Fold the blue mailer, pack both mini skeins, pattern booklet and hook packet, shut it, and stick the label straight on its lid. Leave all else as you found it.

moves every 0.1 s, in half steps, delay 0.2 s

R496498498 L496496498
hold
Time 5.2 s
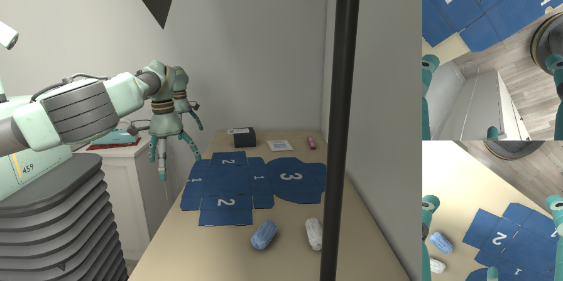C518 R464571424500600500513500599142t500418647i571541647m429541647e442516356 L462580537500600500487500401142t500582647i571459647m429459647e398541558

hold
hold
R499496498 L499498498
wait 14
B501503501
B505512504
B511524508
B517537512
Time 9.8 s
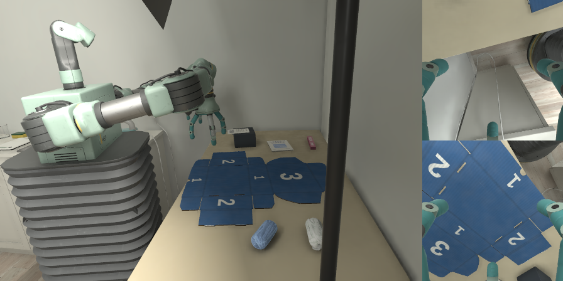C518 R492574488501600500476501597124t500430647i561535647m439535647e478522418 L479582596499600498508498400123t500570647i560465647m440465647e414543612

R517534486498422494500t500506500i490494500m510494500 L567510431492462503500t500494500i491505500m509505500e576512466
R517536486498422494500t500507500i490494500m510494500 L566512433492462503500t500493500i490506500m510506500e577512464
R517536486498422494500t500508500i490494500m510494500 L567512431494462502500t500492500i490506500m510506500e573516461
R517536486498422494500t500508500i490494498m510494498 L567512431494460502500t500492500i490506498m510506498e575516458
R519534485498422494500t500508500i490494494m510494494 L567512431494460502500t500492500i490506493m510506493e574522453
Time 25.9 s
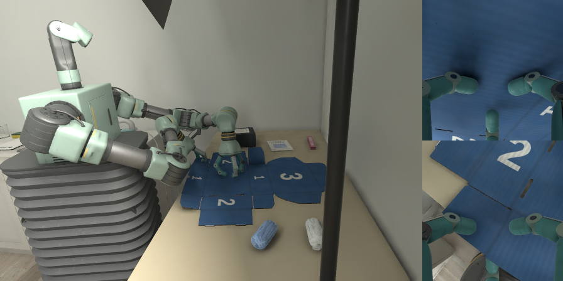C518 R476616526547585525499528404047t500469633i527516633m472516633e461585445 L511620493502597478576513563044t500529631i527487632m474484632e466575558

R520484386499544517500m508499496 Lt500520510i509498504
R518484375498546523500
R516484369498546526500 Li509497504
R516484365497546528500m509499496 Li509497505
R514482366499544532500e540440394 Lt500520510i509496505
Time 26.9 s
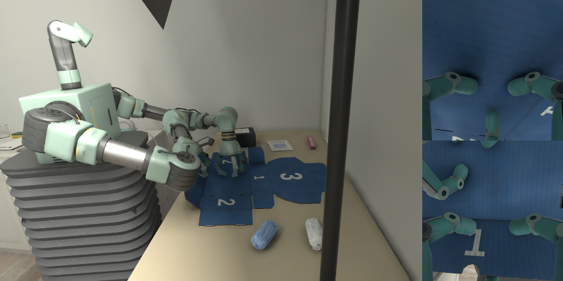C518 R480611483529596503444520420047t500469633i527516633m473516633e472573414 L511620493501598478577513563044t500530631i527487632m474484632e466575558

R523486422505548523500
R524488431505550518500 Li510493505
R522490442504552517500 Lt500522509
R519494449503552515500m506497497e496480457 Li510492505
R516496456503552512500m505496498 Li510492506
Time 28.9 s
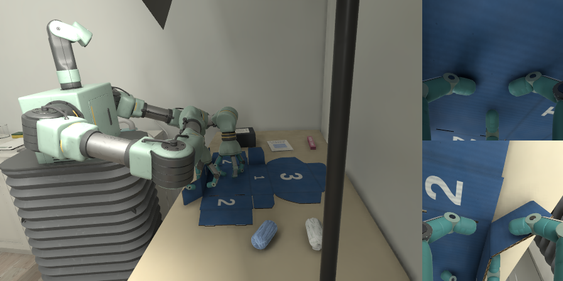C518 R480608455500600500409500541046t500469633i527515632m474516632e472555386 L510620493501597478577514562046t500530630i527484632m474484632e465574558

R486502500498554501500m501493499 Li511491507
R487502502501550502500m500494499e502488499 Lt500522511i511491508
R491502501501536502500m499495500e501494497 Li511492508
R497502499501522502500e499504498
Rm498497501 Li510494507
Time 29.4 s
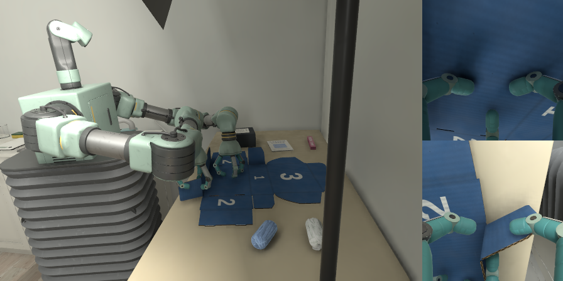C518 R477608455500600499428501570044t500469633i527516633m476513631e473551386 L510620492500597478577514562047t500531630i528482632m474484632e466574557

Li510495507
Rm498498500
Rm498498500 Li510496507
R503488498i500500499m498499500
R504462499m497499500 Li510497507
R519436492503510501500
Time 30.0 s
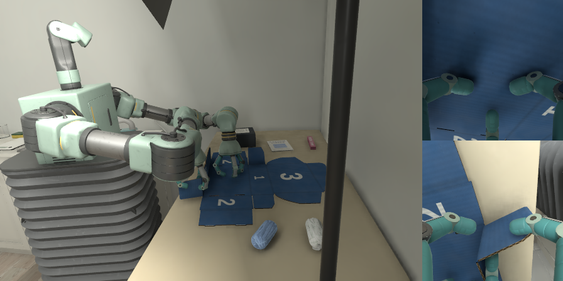C518 R476608455500600500434500575045t500469633i527516633m474514632e473551385 L510620492500597478577514562047t500531631i528482633m474484632e466574557

R542420484506524501500m497500500 Lt500521510i510498507
R573430469508542502500
R602454454514558503500m500501500 Lt500520510i509499506
R621480447517568503500m501502500
R632498442518574502500e478520457 Li509499506
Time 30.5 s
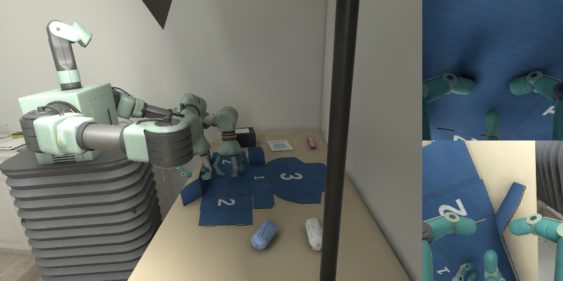C518 R482596452500600503445498583046t500469633i527516632m472513632e473542383 L510620492500597478577514563047t500532631i528482633m474484632e466574557

R638510444518578502500 Lt500519510i509500506
R639518449518578502500
R639528456518580502500 Li509501506
R640536462518578502500
R636546470517576501500 Lt500518510i508502505
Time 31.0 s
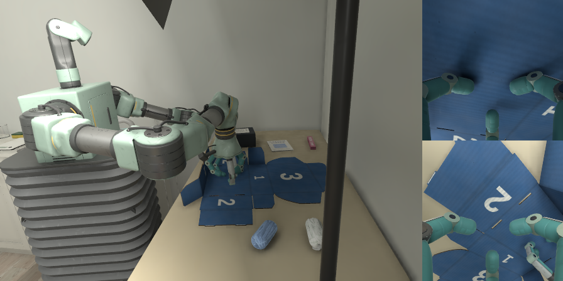C518 R507596442502599515492485599046t500469633i527516632m473515632e469544375 L510620492500598478577514563047t500532631i528482633m474484632e465574557

R626558477516570502500
R599568483513556501500
R563574490 Li508503505
R529564497503516498500 Lt500517510
R510542501 Li507504505
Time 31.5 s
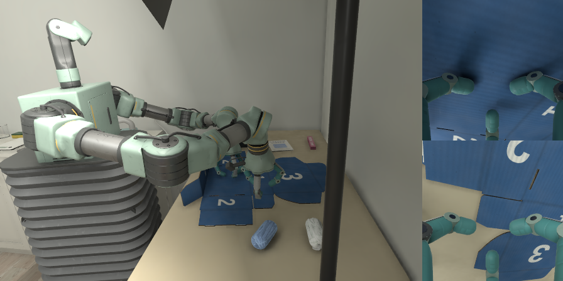C518 R531605436509597523538475589046t500469633i527516632m473515632e471550380 L510620492500598478576514563047t500532631i528482633m474484632e465574557

hold
hold
Lt500516510i507505504
hold
hold
Li506506504
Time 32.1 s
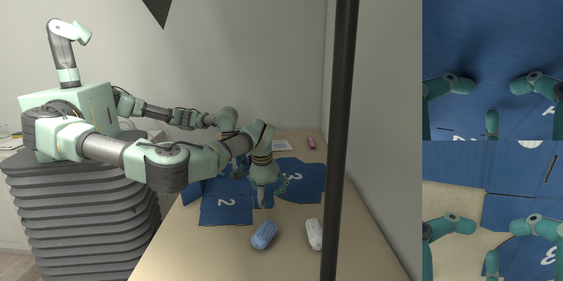C518 R533612435511597523541474587046t500469633i527516632m473515632e470555381 L510620492500598478576514563047t500532631i528482633m474484632e465574557

R504502502 Lt500515510
R505502504
Li506507503
hold
Li505508503
Lt500514510
hold
R501504502 Li505508503
R501516504
R499530506
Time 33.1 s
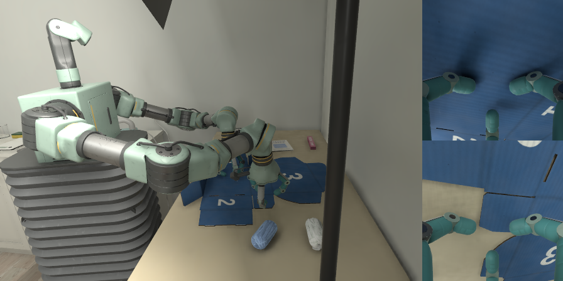C518 R534612436511597523541474587046t500469633i527516632m473515632e470555382 L510620492501598478576514563046t500531631i528485633m474484632e465574557

R500538507 Lt500514510
R502538506 Li504504503
R504530507
R503524508 Li505502503
R504514517 L493550497
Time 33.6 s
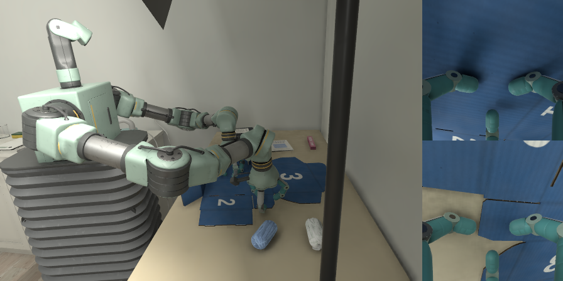C518 R533618437511597523541474587046t500469633i527516632m473515632e470558383 L510620493501598478576513563044t500530631i528489632m474484632e465574558

R504506524 L494550494i505500504
R504504524503500501500 L493550493t500516510i504497504
R502504518504500499500
Lt500517510i504495504
Li504494505
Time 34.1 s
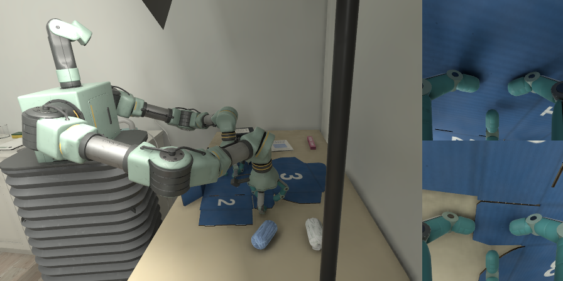C518 R534619439511597523541475587048t500467633i527516632m473515632e471559385 L511620493501598478576513563044t500529631i528490632m474484632e465574557

Rt500504499 Li504493505
hold
Rt500505499 Lt500518510i504492505
Rt500506500 Li504491505
R501504512504502499500 Li504490505
R500500507511502498500t500506500 Li505491506
R500498507514500496500t500507500 Lt500519510i505490506
R500496507514500496500 Li505489506
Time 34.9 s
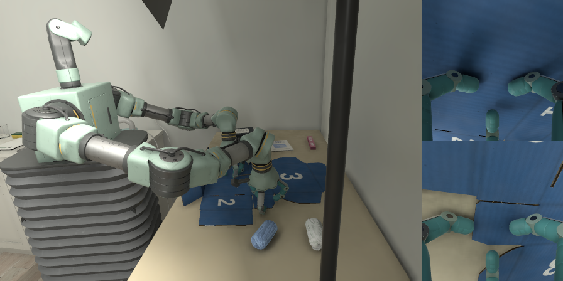C518 R534619439512596523541474587048t500467632i527516632m473515632e471560385 L511620493501598478576513563044t500529631i527489632m474484632e465574557

R499490510514500496500t500507499
R499482510514500496500 Li506488506
R501476512509500496500t500508498 L493548493t500519510
R501472516503500501500
R502472518497500502500t500508497
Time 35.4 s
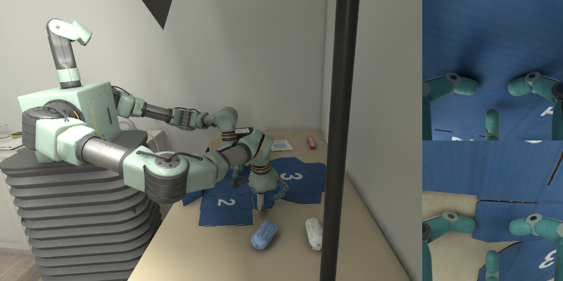C518 R534618439515594530540467585047t500467634i527516632m473515632e469561381 L511620493501598478576513563044t500530631i526485632m474484632e465574558

R502472521 Lt500520510i508491505
R503472522t500508496
R502470525503500501500 Li509492505
R504466531501500502500t500508497
R505462540495500503500 L494548494i510494505
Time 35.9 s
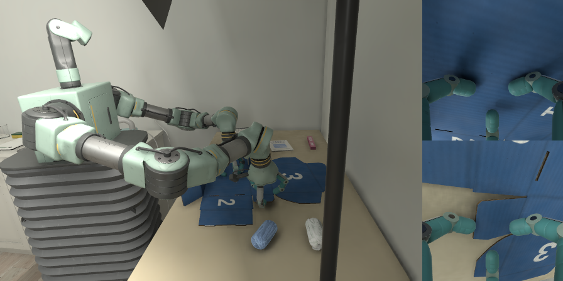C518 R534613439514595529540468586047t500468633i527516632m473515632e470558381 L511620493501598478576513563045t500530631i525483632m474484632e465574558

R507458553490500507500t500506499 L495548496
R510460565486500507500t500505500 L494548499
R511466574487500509500t500503501 Li510495505
R511476582486500507500t500500503 Li511495505
R510484577487500506500t500495502 Li511496506
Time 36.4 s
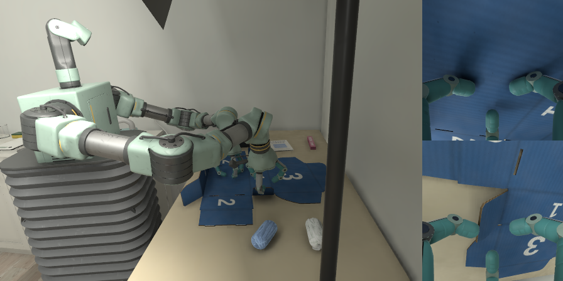C518 R534604445512596525541472587043t500474629i527516632m473515632e473551387 L510620492501598478576513563046t500531631i526482632m474484632e465574557

R508492577489500505500t500494501 Lt500519510
R508504569489500505500 L494548499i512497505
R507512565489500505500 Li512498505
R509520557489500505500
R506528549 Li513499505
